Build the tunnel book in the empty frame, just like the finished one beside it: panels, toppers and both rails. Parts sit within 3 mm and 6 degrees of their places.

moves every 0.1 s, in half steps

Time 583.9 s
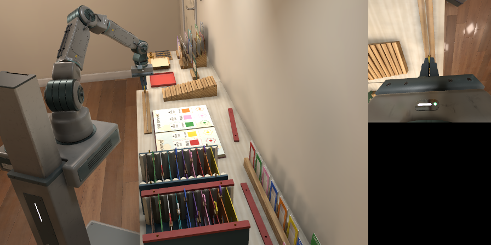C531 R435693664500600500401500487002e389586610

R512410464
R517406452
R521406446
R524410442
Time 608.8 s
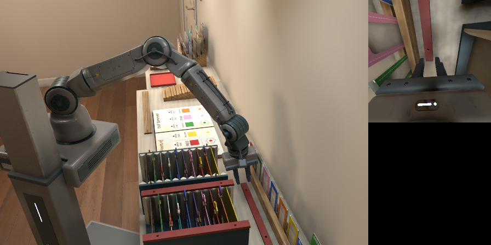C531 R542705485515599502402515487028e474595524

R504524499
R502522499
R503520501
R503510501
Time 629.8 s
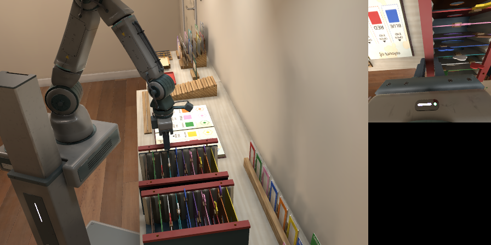C531 R475675501500600500514500401021e428545525

hold
hold
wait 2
R500504500
R500508500
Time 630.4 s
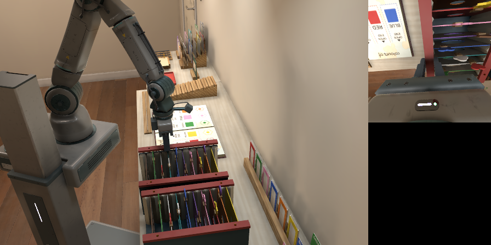C531 R474676501500600500514500401021e429546524

R500510500
R500510500
hold
hold
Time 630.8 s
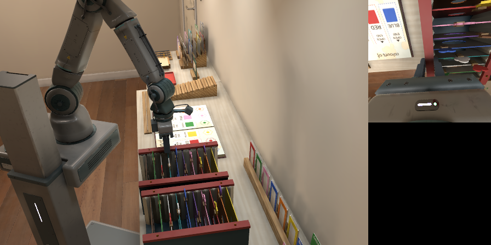C531 R474678501500600500514500401021e430547524

R500500500
hold
R500502500
R500506500
R500510500
hold
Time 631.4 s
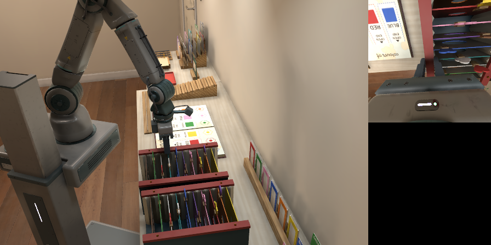C531 R474679501500600500514500401021e431547524

R500502500
hold
hold
R500500500
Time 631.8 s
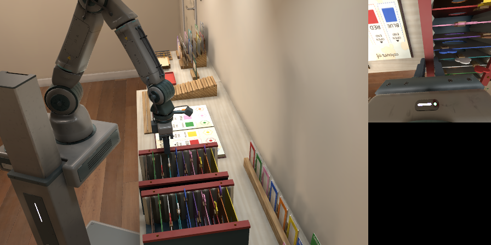C531 R474679501500600500514500401021e431547524

hold
hold
hold
R500500500500500500510
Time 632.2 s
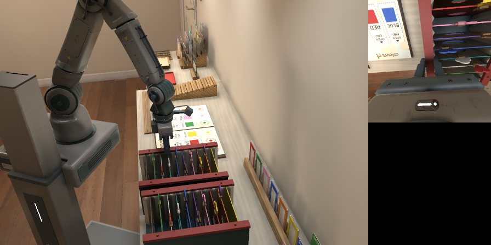C531 R474679501500600500514500401021e431547524

R500500500500500500507
hold
hold
hold
hold
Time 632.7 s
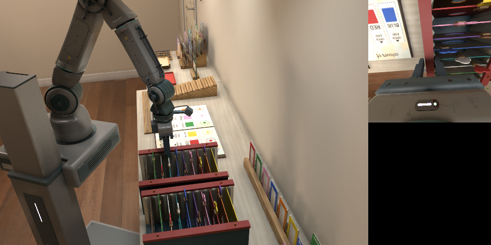C531 R474679501500600500514500401028e431547524

R500486500
R500470500
R500448500
R501432497
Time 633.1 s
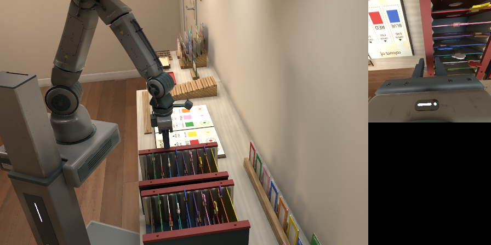C531 R475671501500600500514500401028e426544525

R504426488500502500500
R508428476
R518434455
R523438439
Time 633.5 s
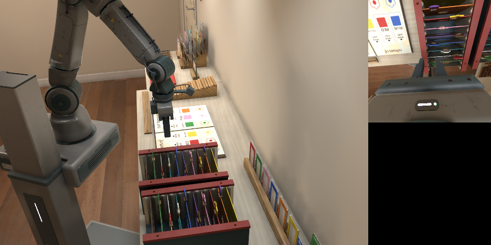C531 R477655494500600500514500401028e417541524

R525442434500502500500
R524446436
R518458451500502500500
R512474468
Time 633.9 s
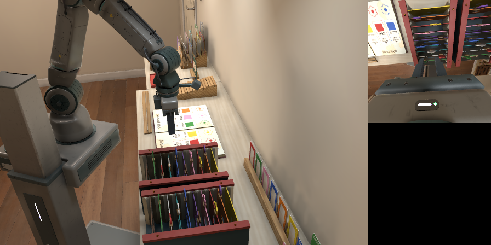C531 R482645482500600500512500401028e417541521

R505488485
R502496495
hold
hold
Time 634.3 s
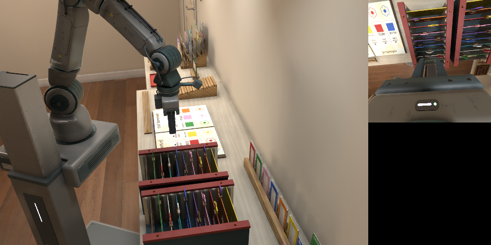C531 R482644480500600500512500401028e418541521

hold
hold
hold
hold
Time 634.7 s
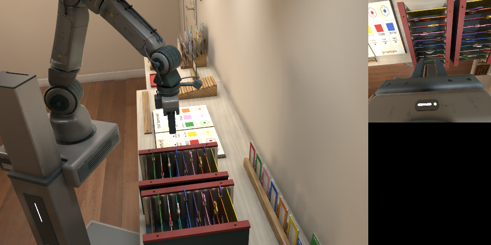C531 R482644481500600500512500401028e418541521

hold
hold
hold
hold
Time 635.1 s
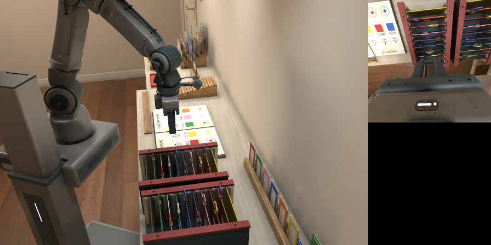C531 R482644481500600500512500401028e418541521

done
